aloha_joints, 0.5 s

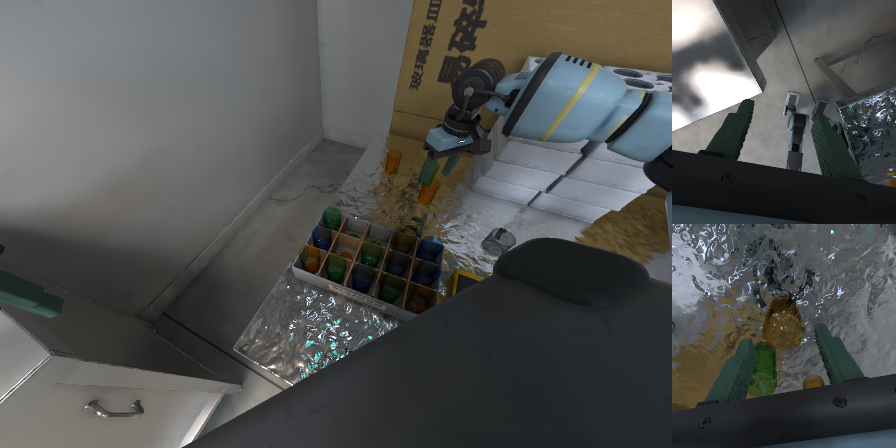R joints 123 72 -93 95 -89 88 26, 504 -464 102, 1 1 -100, 5 100 1, 57. L joints 127 57 -74 122 104 -106 69, 419 257 222, -1 1 -100, 2 -100 -1, 57. Torso joints 342. Base. Head -26 52. Camera 203 -33 476, 56 -27 -79, -43 -90 0
[2.212, 0.990, -1.294, 2.124, 1.808, -1.857, 1.198, 0.52, 2.155, 1.256, -1.623, 1.658, -1.555, 1.532, 0.453, 0.52, 0.342, 0.000, 0.000, 0.000, -0.449, 0.904]

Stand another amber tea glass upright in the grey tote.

[2.212, 0.989, -1.294, 2.123, 1.808, -1.857, 1.198, 0.52, 2.124, 1.251, -1.631, 1.657, -1.574, 1.499, 0.457, 0.52, 0.342, 0.000, 0.000, 0.000, -0.448, 0.904]
